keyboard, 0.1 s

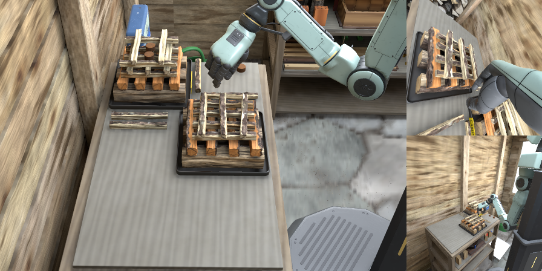R 62 869 1153, -22 96 19, -66 -1 -75, 14, tips 19 33 149, 20 80 151, 8 52 89, -13 48 80. Base. Camera 1015, 1 69 73, 100 -1 0

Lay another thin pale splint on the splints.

> d4 f5 w9 i1 q4 j1 x1
